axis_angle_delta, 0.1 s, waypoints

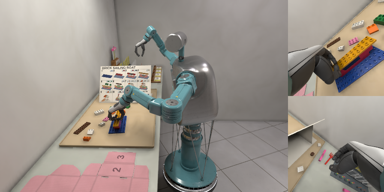R 424 -350 325, 0 0 -100, 99 -14 0, 16, tips 15 31 124, 21 63 125, 4 62 125. L 513 331 58, 2 0 -100, -99 -10 -2, 0, tips 18 -38 104, 19 -57 106, 6 -43 74. Base. Camera 241 1240 617, 10 -91 -40, -100 -8 -5

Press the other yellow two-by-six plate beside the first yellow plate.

right position: 0.2 0.1 0.0; rotation: -0.55 0.83 -0.04 0.1; gripper: 1.7; thumb: 0.0 0.0 0.0; index: 0.0 0.1 0.0; middle: 0.0 0.1 0.0
left position: -0.5 0.1 -2.4; rotation: -0.11 0.99 0.08 1.2; thumb: 0.0 -0.1 0.1; index: 0.0 0.2 0.1; middle: 0.0 0.0 -0.1
base: 0.0 0.0 0.0
